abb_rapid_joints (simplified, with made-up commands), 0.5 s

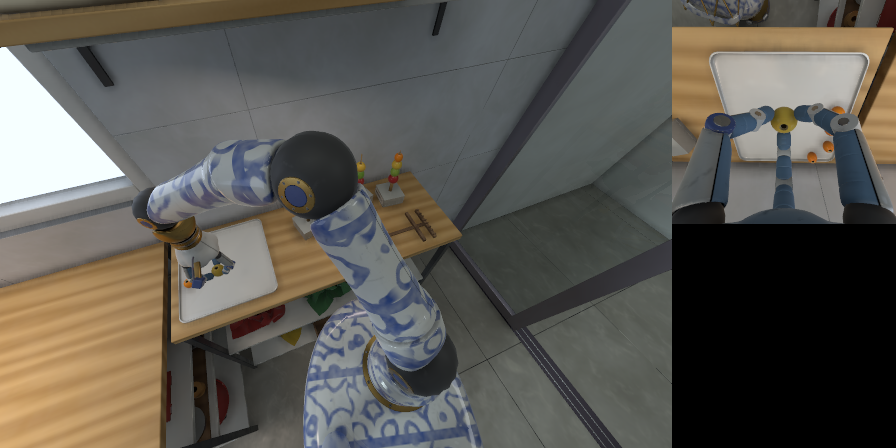R joints -38 34 29 92 -20 58 -2, 319 422 113, 1 -1 -100, 25 97 0, 27, tips 0 -21 146, 19 11 146, -18 10 146. Torso joints 483. Base. Camera 12 144 698, 58 -6 -81, -10 -99 0
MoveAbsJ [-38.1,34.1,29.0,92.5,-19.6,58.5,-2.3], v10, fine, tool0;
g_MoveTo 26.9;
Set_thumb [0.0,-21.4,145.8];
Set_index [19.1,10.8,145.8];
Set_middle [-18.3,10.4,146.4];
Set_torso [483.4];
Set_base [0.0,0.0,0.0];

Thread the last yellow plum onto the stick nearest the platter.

MoveAbsJ [-24.9,25.5,30.0,91.6,-14.8,67.5,-17.9], v300, fine, tool0;
g_MoveTo 12.5;
Set_thumb [0.0,-15.9,143.5];
Set_index [11.0,6.5,141.9];
Set_middle [-9.1,5.3,142.4];
Set_base [-0.2,0.1,0.0];
